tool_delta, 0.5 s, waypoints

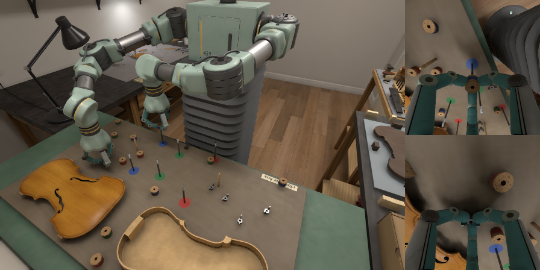R -371 549 527, 0 100 0, 97 0 23, 9, tips 0 -15 131, 9 4 130, -11 6 132. L -169 468 644, 0 100 0, 44 0 90, 20, tips 0 18 132, 15 -9 131, -15 -9 131. Base. Camera 1392, 0 62 78, 100 0 0

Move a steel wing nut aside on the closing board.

R501501508500500497491t500502499i497499498m504497497 L500500507500500500485t500494497i490506493m510505494 B500500500
